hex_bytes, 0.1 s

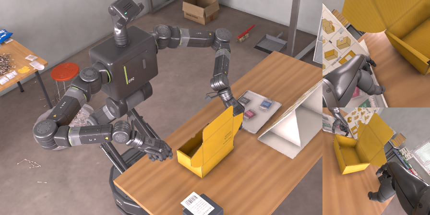R -135 1211 1041, 18 98 -2, 98 -18 -9, 39, tips 15 9 124, 15 84 125, 6 44 74, -10 40 66, -22 39 59. L 205 1350 1346, -2 100 -1, -67 -1 75, 46, tips 15 -5 124, 15 -89 125, 6 -44 74, -10 -40 66, -21 -39 60. Base. Camera 1381, -8 66 74, 99 11 0

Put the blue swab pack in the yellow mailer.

80080080080080080097E8008008008008008008008008008008008008008008007A77FB82F800800800845800800800800800800800800800800800800800800800800800800
